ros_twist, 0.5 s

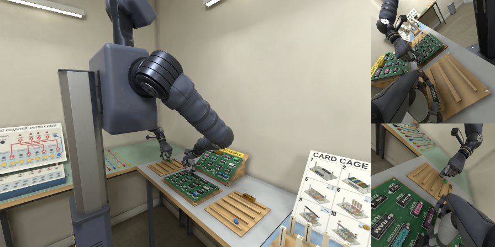R 443 114 26, 0 0 -100, -3 100 0, 25, tips 17 19 106, 16 75 108, 7 44 74, -10 40 66, -21 39 60. L 409 346 28, 0 0 -100, -1 100 0, 29, tips 16 -18 107, 16 -78 108, 6 -45 63, -10 -42 56, -22 -42 51. Base. Camera -169 -650 506, 60 78 -18, 79 -61 0

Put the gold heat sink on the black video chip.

right_twist: {linear: {x: 0.012, y: -0.073, z: 0.021}, angular: {x: 0.00, y: 0.00, z: 0.00}}
right_gripper: {position: 0.040}
right_thumb: {thumb_x: -0.002, thumb_y: -0.018, thumb_z: 0.018}
right_index: {index_x: -0.002, index_y: 0.019, index_z: 0.018}
right_middle: {middle_x: 0.000, middle_y: 0.000, middle_z: 0.000}
right_ring: {ring_x: 0.000, ring_y: 0.000, ring_z: 0.000}
right_little: {little_x: 0.000, little_y: 0.000, little_z: 0.000}
left_twist: {linear: {x: 0.009, y: -0.080, z: 0.017}, angular: {x: 0.00, y: 0.00, z: 0.00}}
left_gripper: {position: 0.013}
left_thumb: {thumb_x: 0.000, thumb_y: 0.000, thumb_z: 0.000}
left_index: {index_x: 0.000, index_y: 0.000, index_z: 0.000}
left_middle: {middle_x: 0.000, middle_y: 0.000, middle_z: 0.000}
left_ring: {ring_x: 0.000, ring_y: 0.000, ring_z: 0.000}
left_little: {little_x: 0.000, little_y: 0.000, little_z: 0.000}
cmd_vel: {linear: {x: 0.000, y: 0.000}, angular: {z: 0.000}}
